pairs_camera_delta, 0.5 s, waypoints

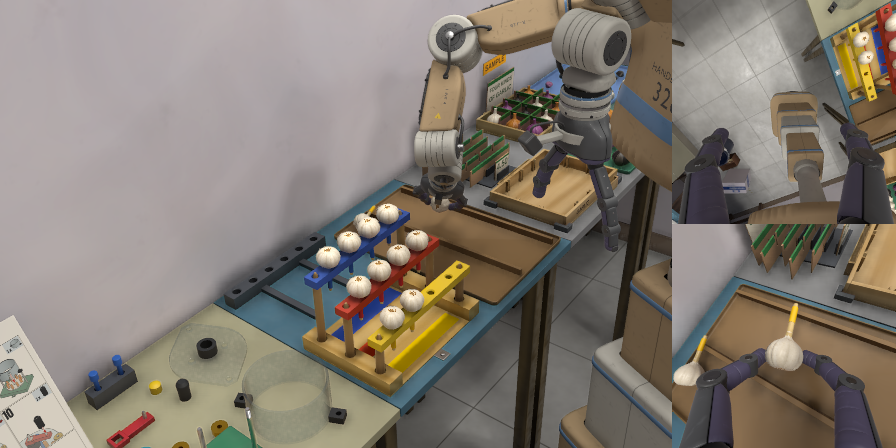R 233 -46 1724, 8 31 95, 96 24 -16, 35, tips 0 -26 146, 0 25 147. L 314 -14 1014, 8 84 54, -40 -47 79, 126, tips 0 75 146, 0 -74 147. Base. Camera 994, -8 -84 -54

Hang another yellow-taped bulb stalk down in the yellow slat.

R: position x=-1 y=-42 z=-131 rotation rx=-24.9 ry=-6.1 rz=+11.8 grip=-15 thumb thumb_x=+0 thumb_y=+11 thumb_z=-3 index index_x=+0 index_y=-16 index_z=-5 | L: position x=+1 y=+0 z=+0 | base forward=+0 left=+0 turn_left=+0.0
